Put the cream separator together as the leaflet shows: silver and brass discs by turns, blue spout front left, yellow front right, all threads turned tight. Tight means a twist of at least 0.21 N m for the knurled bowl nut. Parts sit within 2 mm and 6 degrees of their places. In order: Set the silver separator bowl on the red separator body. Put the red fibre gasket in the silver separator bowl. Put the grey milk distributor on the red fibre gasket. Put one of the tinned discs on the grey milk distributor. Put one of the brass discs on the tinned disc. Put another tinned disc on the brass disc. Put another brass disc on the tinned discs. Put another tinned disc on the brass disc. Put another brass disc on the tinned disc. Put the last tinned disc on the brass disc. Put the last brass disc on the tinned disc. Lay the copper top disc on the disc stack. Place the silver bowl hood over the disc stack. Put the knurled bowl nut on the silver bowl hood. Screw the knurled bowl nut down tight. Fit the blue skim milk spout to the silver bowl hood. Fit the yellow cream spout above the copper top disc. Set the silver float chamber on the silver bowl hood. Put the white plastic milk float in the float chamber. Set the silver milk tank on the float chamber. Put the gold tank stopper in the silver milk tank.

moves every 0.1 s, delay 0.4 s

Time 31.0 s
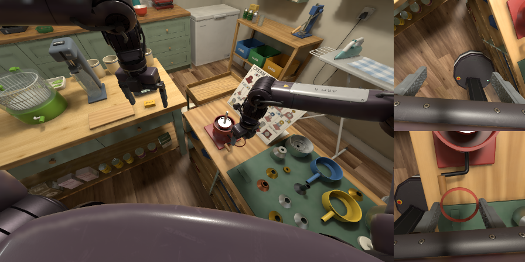C554 R552637337500600500589500546064e602542289 L459584340500600500599500488110e407504286

R488486538
R489493533
R492498525
R497499513
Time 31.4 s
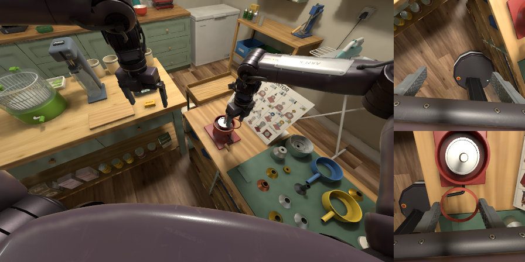C554 R546625354500600500589500546064e587533295 L459584340500600500599500488110e407504286

hold
R502499498
hold
hold
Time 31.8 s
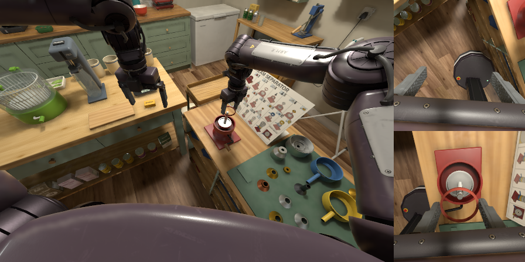C554 R542621369500600500589500547064e570534301 L459584340500600500599500488110e407504285

hold
hold
R501500497
hold
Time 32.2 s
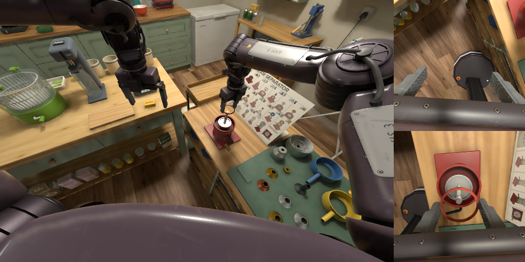C554 R541621370500600501589500546064e569534301 L459584340500600500599500488110e407504286

hold
R501499497
hold
hold
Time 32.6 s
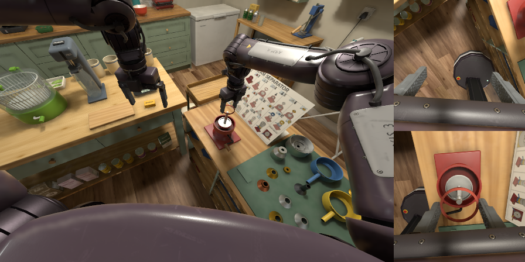C554 R541621370500600500589500546064e569534301 L459584340500600500599500488110e407504285

R501504498
R500511498
R500524498
R501534498
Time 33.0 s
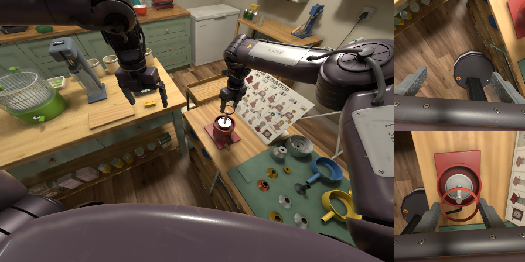C554 R541621370500600501589500546064e569534301 L459584340500600500599500488110e407504285

R501535498
R501530499
R501523498
R501518498
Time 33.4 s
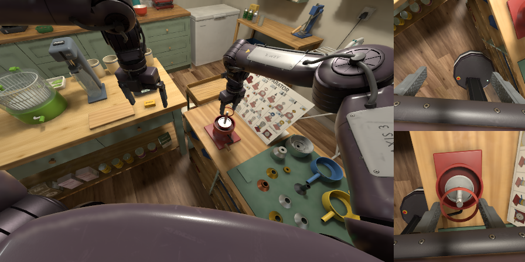C554 R541627370500600500589500546064e569537302 L459584340500600500599500488110e407504286

R501512498
R501508498
R501504498
R500502498
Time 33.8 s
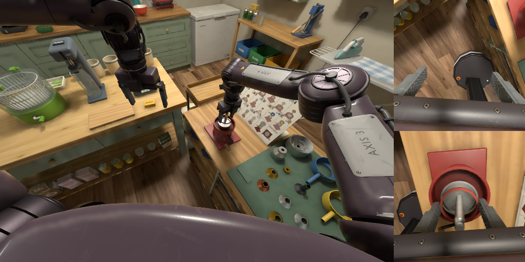C554 R541640370500600500589500546064e568546303 L459584340500600500599500488110e407504285

hold
hold
R501499498
hold
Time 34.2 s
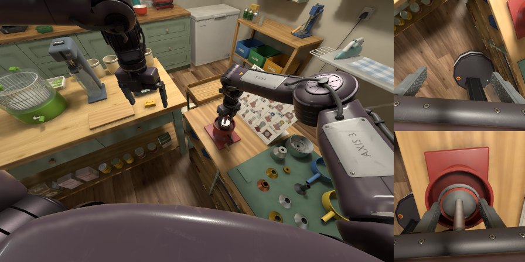C554 R541645370500600500589500546064e568548303 L459584340500600500599500488110e407504285

hold
hold
R501499498500500500510
R501499498500500500509
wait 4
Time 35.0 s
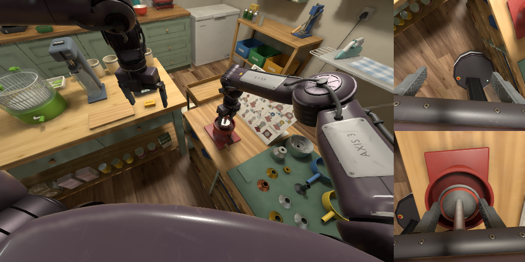C554 R541645370500600500589500546064e567549304 L459584340500600500599500488110e407504285

R503496496
R506489493
R514488485e522485495
R525494475
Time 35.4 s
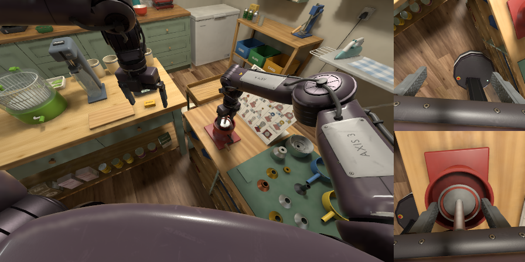C554 R541645370500600500589500546073e567549304 L459584340500600500599500488110e407504285

R533499467
R536502464
R537504464
R536505464
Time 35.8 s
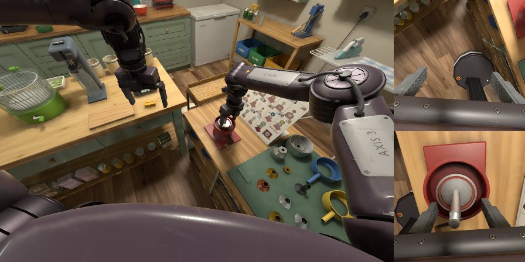C554 R546641365500600501588499547073e574544302 L459584340500600500599500488110e407504285

R535505464500500500468e536497476
R536505464e533496474
R536505463
R536505463e531506469
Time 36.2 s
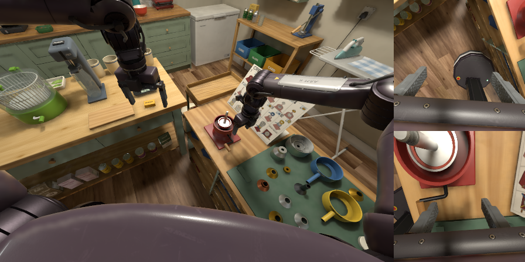C554 R561643351500600501589499546073e594541294 L459584340500600500599500488110e407504285

R536504464e531509465
R536505464e529511462
R535505463e526514460
R535504463
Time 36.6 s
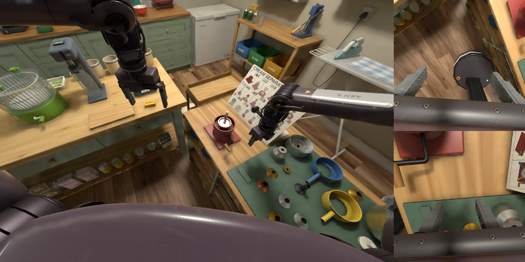C554 R577645335500600501589499546047e611540281 L459584340500600500599500488110e407504286

R536504464
R535505465e515513457
R535505464
R536504463
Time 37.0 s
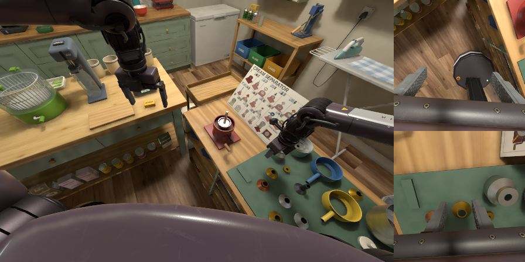C554 R592648319500600501589500546041e624545263 L459584340500600500599500488110e407504286

R535504465
R535504465
R531504468
R524503474
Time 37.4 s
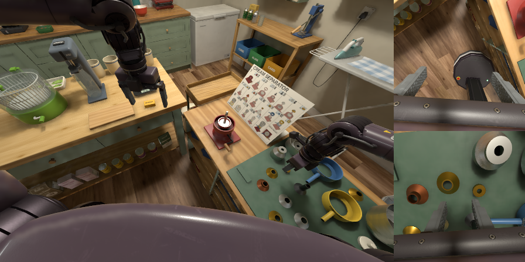C554 R609650303500600501589500547041e631550242 L459584340500600500599500488110e407504286

R515502484
R505500493
hold
hold
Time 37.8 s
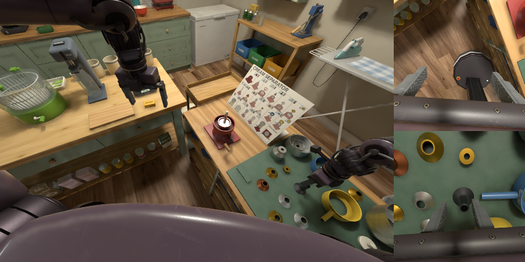C554 R623652289500600501589500546041e632554223 L459584340500600500599500488110e407504286

hold
hold
hold
R498498500
